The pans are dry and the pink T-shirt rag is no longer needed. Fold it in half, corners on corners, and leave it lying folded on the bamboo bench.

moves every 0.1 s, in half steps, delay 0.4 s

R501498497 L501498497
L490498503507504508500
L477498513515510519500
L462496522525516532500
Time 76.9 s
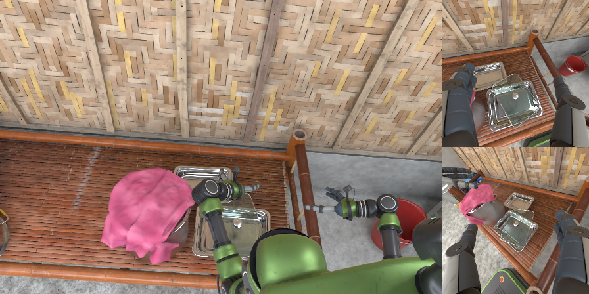C553 R623819429434552555573526563126t500425646i512574647m488574647e661790324 L547819448529562573593500463126t500575645i512426647m488426647e542789332

L451494528531522542500
L445492529534526547500
L442492528533530550500
L441490526533532550500
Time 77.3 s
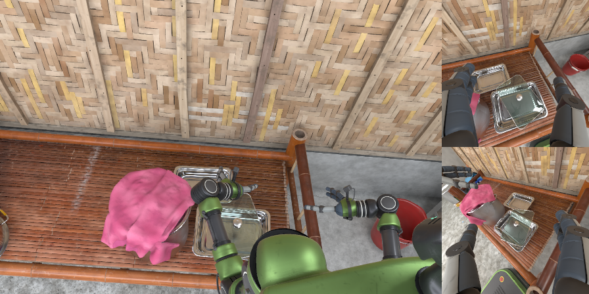C553 R623819429434552555573527563126t500425646i512574647m488574647e661790324 L542819451527558577589515458126t500575645i512426647m488426647e541789333

L441488526531532551500
L443486526529534550500
L443484526527536551500
L442482524524536551500
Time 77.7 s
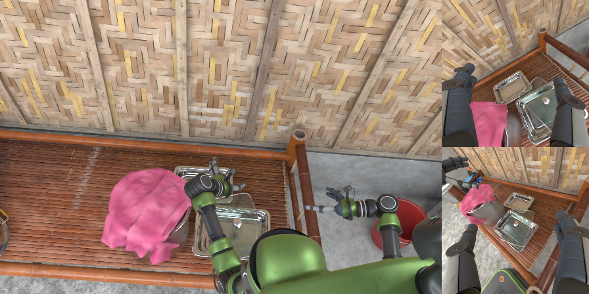C553 R623819429434552555573527563126t500425646i512574647m488574647e661790324 L532818456526549583571549450126t500575645i512426647m488426647e538787338

L443482521524538551500
L443480521522538550500
L445478520520540551500
L445476520518540552500
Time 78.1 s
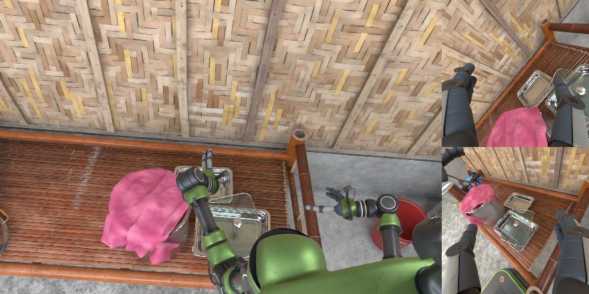C553 R623819429434552555573527563126t500425646i512574647m488574647e661790324 L522815461530543585541574447126t500575645i512426647m488426647e534785343

L444476518517542550500
L444478518514542549500
L444476518513544550500
L445476517511544551500
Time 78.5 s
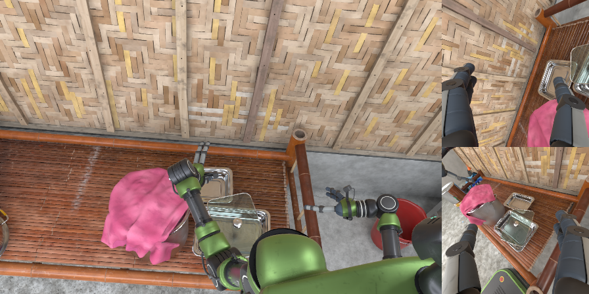C553 R623819429434552555573527563126t500425646i512574647m488574647e661790324 L514812464536543583509587451126t500575645i512426647m488426647e530782349

L444474516508544551500
L446474515506544552500
L446474515504544551500
L449476515502544552500
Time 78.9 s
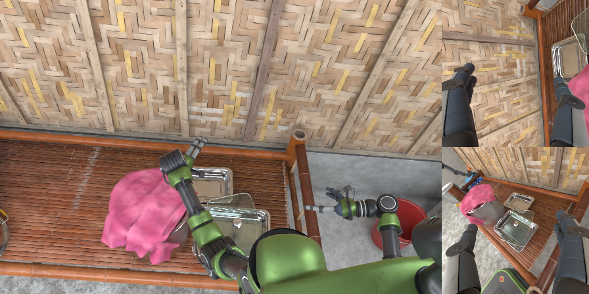C553 R622819429434552555573527563126t500425646i512574647m488574647e661790324 L504809468544549576470587461126t500575645i512426647m488426647e525777356

L449476515501544550500
L449474515499546551500
L449474515496546550500
L450474517495546551500
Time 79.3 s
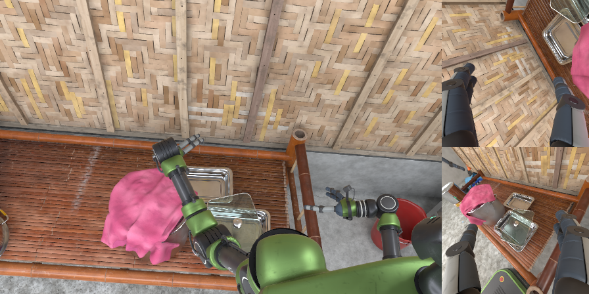C553 R622819429434552555573527563126t500425646i512574647m488574647e661790324 L493805471546562564433571478126t500575645i512426647m488426647e520771363

L452478516494544550500
L454478517492544551500
L456478516489544550500
L456478516489544550500
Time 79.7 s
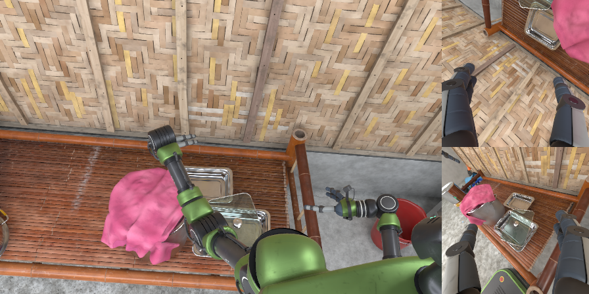C553 R622819429434552555573527563126t500425646i512574647m488574647e661790324 L485801473542575551414551496126t500575645i512426647m488426647e517765370

L454478517487544549500
L459480517487540546500
L465482515487536542500
L476488511491526533500
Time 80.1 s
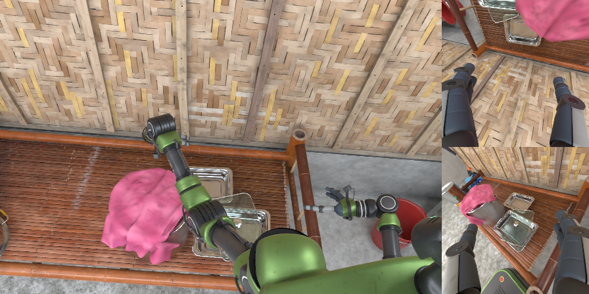C553 R622819429434552555573527563126t500425646i512574647m488574647e661790324 L476798476530588537405524519126t500575645i512426647m488426647e515758376

L487492505
hold
hold
hold
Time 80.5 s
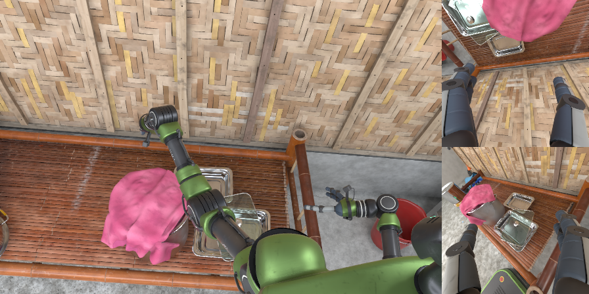C553 R622819429434552555573527563126t500425646i512574647m488574647e661790324 L469796479512596524409501540126t500575645i512426647m488426647e515752380

hold
hold
L502496496
L504494495
hold
L504496495
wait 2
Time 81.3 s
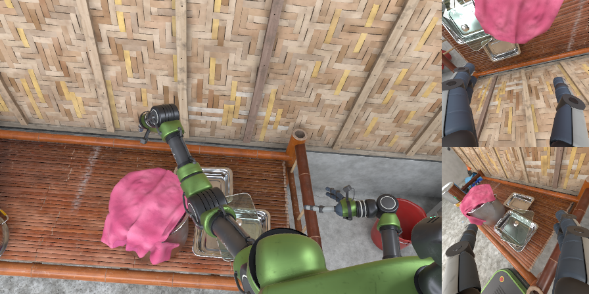C553 R622819429434552555573527563126t500425646i512574647m488574647e661790324 L468796479511597524409500541126t500575645i512426647m488426647e515752381

hold
L502496496
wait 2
Re500508504 Le499502505
hold
Re500518504 Le499510505
R502496499e500518504 Le499510505
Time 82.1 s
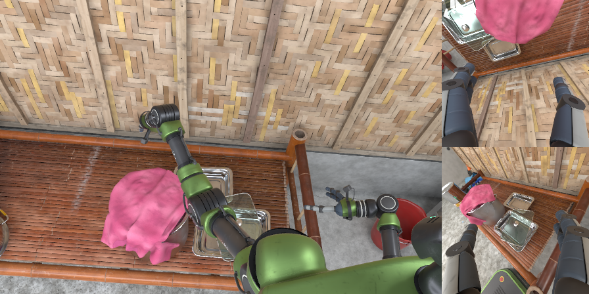C553 R622819429434552555573527563126t500425646i512574647m488574647e661790324 L468796479511597524409500541126t500575645i512426647m488426647e516753380

Re500522504 Le499514505
Re500524504 Le497514506
Re500526504 Le498516508
Re500528504 Le498518508
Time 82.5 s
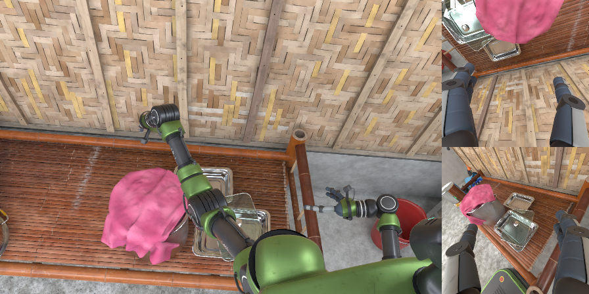C553 R622819429434552555573527563126t500425646i512574647m488574647e661792324 L468796479511597524409500541126t500575645i512426647m488426647e516755381

Re500530504 Le498518508
Re501534506 L502494499e496520509
Re501536506 Le496522509
Re501538506 Le496524509
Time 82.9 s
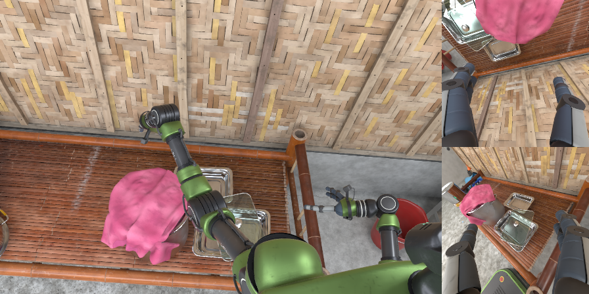C553 R622819429434552555573527563126t500425646i512574647m488574647e661797324 L468796479511597524409500541126t500575645i512426647m488426647e515758381

Re500540509 Le496526509
Re500542509 Le497526511
Re501544511 Le495526512
Re502546512 Le495526512
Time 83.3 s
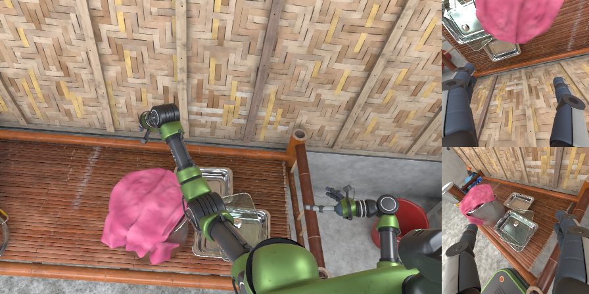C553 R622819429434552555573526563126t500425646i512574647m488574647e661803324 L468795479511597524409500541126t500575645i512426647m488426647e515763382

Re501546513 Le495528512
Re502548515 Le495528512
Re503548517 Le494528513
Re503548517 Le495526515
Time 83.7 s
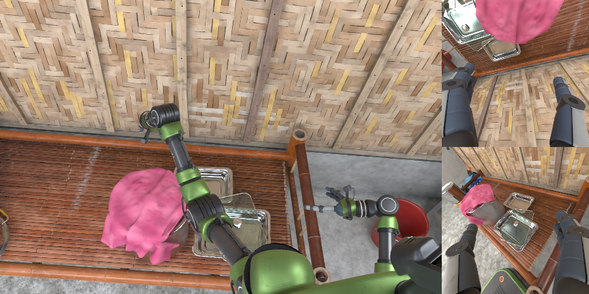C553 R622819429434552555573526563126t500425646i512574647m488574647e661811325 L468795479511597524409500541126t500575645i512426647m488426647e514768384

Re503548517 Le494526513
Re502546520 Le495524515
Re503546521 Le495524515
Re503546521 Le495524515
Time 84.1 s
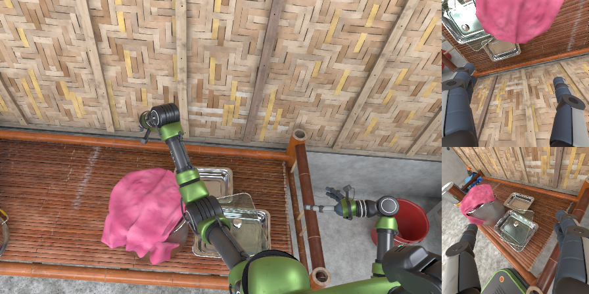C553 R622819429434552555573526563126t500425646i512574647m488574647e662819327 L468795479511597524409500541126t500575645i512426647m488426647e513773385

Re504546523 Le495522515
Re502546524 Le495522515
Re503546526 Le495520515
Re503544526 Le495520515
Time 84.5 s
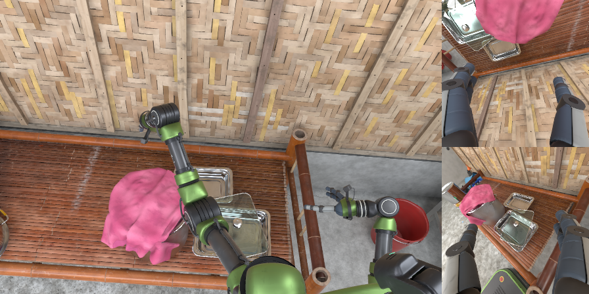C553 R622819429434552555573526563126t500425646i512574647m488574647e662827330 L468795479511597524409500541126t500575645i512426647m488426647e512778387

Re504542528 Le495518512
Re504540528 Le495518512
Re504540528 Le495516512
Re502540529 Le495516512
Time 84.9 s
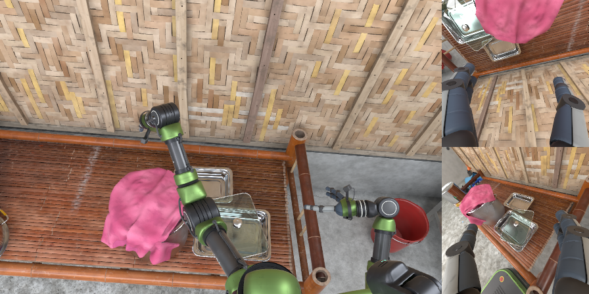C553 R622819429434552555573526563126t500425646i512574647m488574647e662835334 L468795479511597524409500541126t500575645i512426647m488426647e511783389

Re503540530 Le495516512
Re504540532 Le495514512
Re504540532 Le495514512
Re505538534 Le495512512
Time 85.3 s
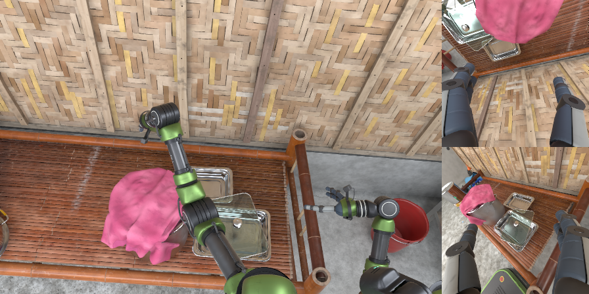C553 R622819429434552555573526563126t500425646i512574647m488574647e663842338 L468795479511597524409500541126t500575645i512426647m488426647e510786391

Re504536535 Le497512511
Re504536535 Le496510509
Re504534535 Le496510509
Re504534535 Le498510508
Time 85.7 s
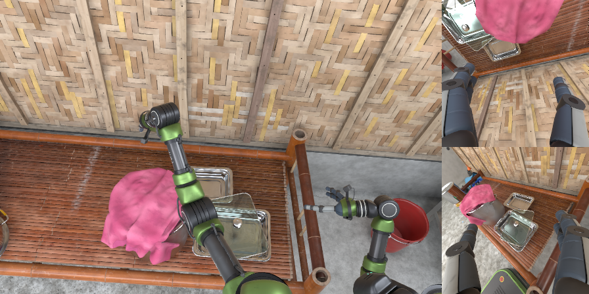C553 R622819429434552555573526563126t500425646i512574647m488574647e664849344 L468795479511597524409500541126t500575645i512426647m488426647e510789393

Re504532535 Le498508508
Re504532535 L502498496e498508508
Re505530536 Le498506508
Re505530536 Le499506505
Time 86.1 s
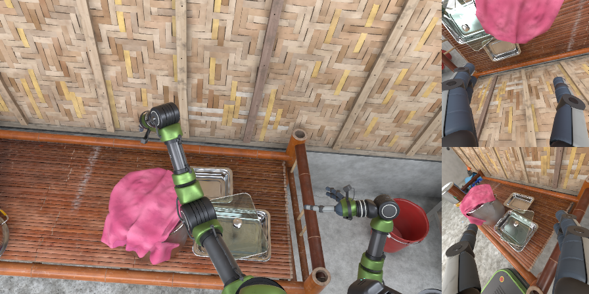C553 R622819429434552555573526563126t500425646i512574647m488574647e664856349 L468795479511597524409500541126t500575645i512426647m488426647e509791395

Re505528536 Le499504505
Re505526534 Le500502504
R501500497e503522530 Le499502503
Re503518526 Le499500503
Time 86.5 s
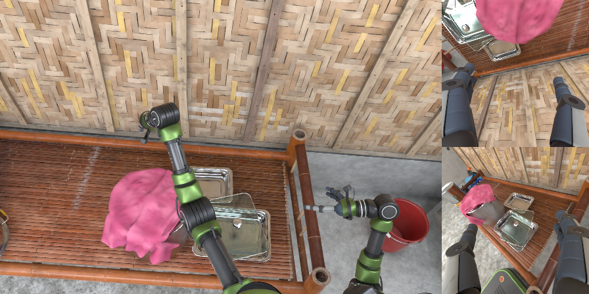C553 R622819429434552555573526563126t500425646i512574647m488574647e665861355 L468795479511597524409500541126t500575645i512426647m488426647e508793396

Re503516521 Le501500502
Re503514521 Le501498502
Re504514519 Le501498502
Re503512517 Le501498502
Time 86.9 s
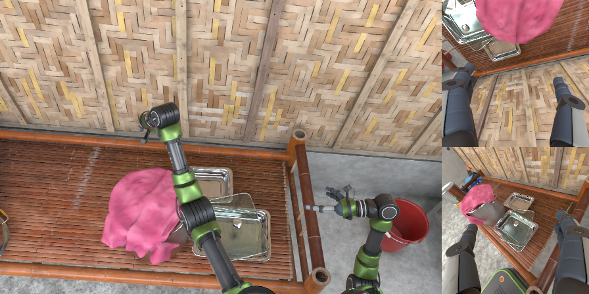C553 R622819429434552555573526563126t500425646i512574647m488574647e666865361 L468795479511597524409500541126t500575645i512426647m488426647e508794396

Re502510515 L502500496e501498502
hold
Re501508511 Le502498499
hold
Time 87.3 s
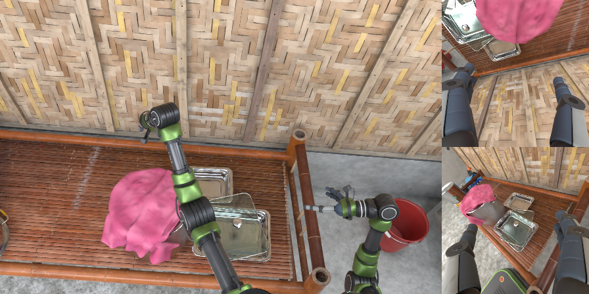C553 R622819429434552555573526563126t500425646i512574647m488574647e666867364 L468795479511597524409500541126t500575645i512426647m488426647e508794396

R502502499
hold
hold
R502500496
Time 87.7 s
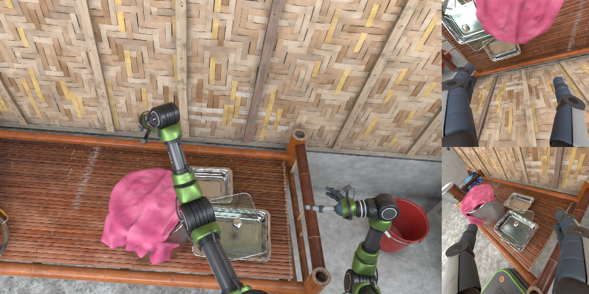C553 R622819429434552555573526563126t500425646i512574647m488574647e667869366 L468796479511597524409500541126t500575645i512426647m488426647e508794396

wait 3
Re500502504 Le503496501
R502498499 L501500497
Re500504509 L501504497e503502501
Re501504511 L502510496e503508501
Re501506513 L502516496e503514501
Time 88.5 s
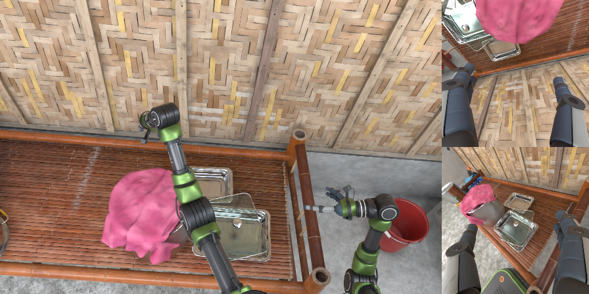C553 R622819429434552555573527563126t500425646i512574647m488574647e667869366 L468796479511597524409500541126t500575645i512426647m488426647e508794396

Re502508515 L503520498e503518501
Re503510517 L503522498e503520501
Re503510521 L503526498e503524501
Re504510523 L502530496e500528500
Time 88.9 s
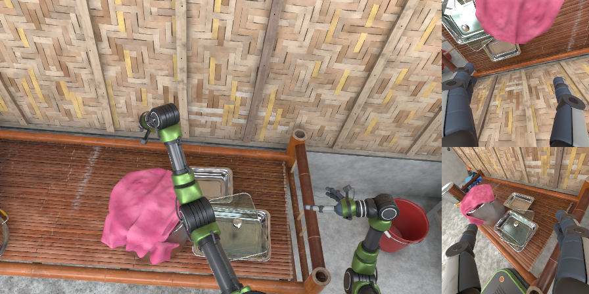C553 R622819429434552555573526563126t500425646i512574647m488574647e667870368 L468797479511597524409500541126t500575645i512426647m488426647e508796396

Re503512526 L501536497e500534500
Re504512528 L501538497e500538500
Re503512530 L501542497e500540500
R501496497e504512532 L502544496e503542501
